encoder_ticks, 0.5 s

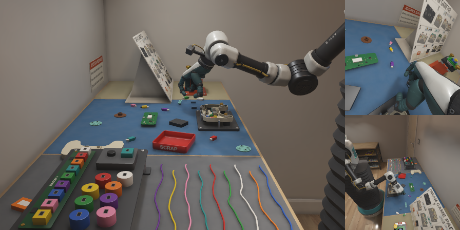R joints 18 33 97 7 -90 64, 489 -477 59, 9 13 -99, 46 -88 -8, 32, tips 16 14 108, 16 79 109, 7 44 74, -9 40 66, -22 39 60. Torso joints 337. Base. Camera 738 661 372, -15 -94 -31, -99 16 0
2252,2423,3149,2130,1021,2778,32,16,14,108,16,79,109,7,44,74,-9,40,66,-22,39,60,337,0,0,2048

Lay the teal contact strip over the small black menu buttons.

2472,2371,2778,1917,969,2952,32,16,14,108,16,79,109,7,44,73,-9,40,66,-22,39,60,337,0,0,2048
